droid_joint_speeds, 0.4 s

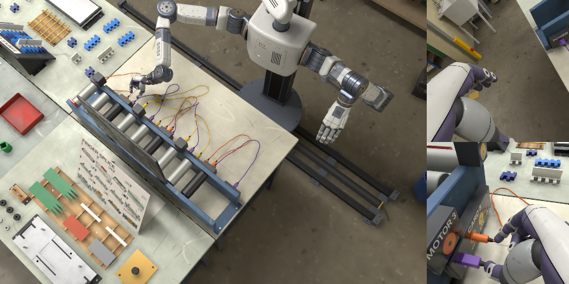R joints 108 67 -116 102 -135 87 -26, 597 -504 86, 59 -12 -79, -21 -98 -1, 17, tips 14 25 124, 15 71 125, 7 44 70, -10 41 61, -22 40 56. L joints 129 66 -72 91 91 -110 26, 451 399 417, 0 0 -100, -100 0 0, 96, tips 15 12 123, 21 -106 124, 4 -106 125, -13 -107 122, -28 -104 102. Torso joints 573. Base. Camera 1215 407 1880, -31 -22 -93, -52 85 -3

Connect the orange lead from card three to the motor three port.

[0.11, 0.98, 0.03, 0.52, -0.28, -0.62, -0.90, 0.82, 0.000, 0.000, 0.000, 0.000, 0.000, 0.000, 0.000, -0.001, 0.003, 0.000, -0.001, 0.008, 0.000, 0.000, 0.000, 0.00, 0.00, 0.00, 0.00, 0.00, 0.00, -0.01, 0.00, 0.000, 0.000, 0.000, 0.000, 0.000, 0.000, 0.000, 0.000, 0.000, 0.000, 0.000, 0.000, 0.000, 0.000, 0.000, 0.000, 0.000, 0.000, 0.000]
